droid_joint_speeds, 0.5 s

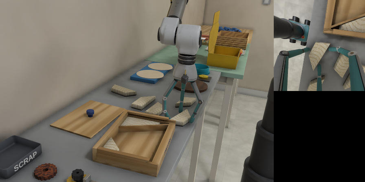R joints 93 22 -129 116 -106 56 -67, 317 -47 19, 0 0 -100, 97 -26 0, 79, tips 0 -46 200, 40 23 200, -40 23 199. Torso joints 482. Base. Camera 97 818 463, 39 -84 -37, -90 -43 4

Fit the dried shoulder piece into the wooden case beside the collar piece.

[0.00, 0.00, 0.00, 0.00, 0.00, 0.00, 0.00, 0.75, 0.000, 0.037, -0.004, -0.033, -0.023, -0.001, 0.034, -0.022, -0.001, 0.000, 0.000, 0.000, 0.000]
